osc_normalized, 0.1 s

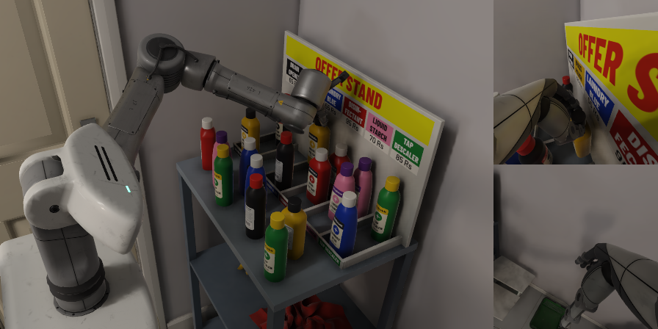R 489 -465 436, 0 0 -100, 100 0 0, 104, tips 9 -10 133, 25 112 135, 7 113 135, -11 113 131. L 747 462 196, 52 2 -86, 3 -100 0, 23, tips 15 -30 134, 26 -69 135, 7 -69 135, -11 -47 60. Base. Camera 68 -439 826, 37 73 -58, 89 -45 0

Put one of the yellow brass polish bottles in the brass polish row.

[0.002, -0.003, -0.002, 0.000, 0.000, 0.000, -1.00, 0.000, 0.000, 0.000, 0.000, 0.000, 0.000, 0.000, 0.000, 0.000, 0.000, 0.000, 0.000, -0.025, 0.114, 0.007, -0.002, 0.011, -0.007, 0.85, 0.000, 0.000, 0.000, 0.000, 0.000, 0.000, 0.000, 0.000, 0.000, 0.000, 0.000, 0.000, 0.000, 0.000, 0.000]
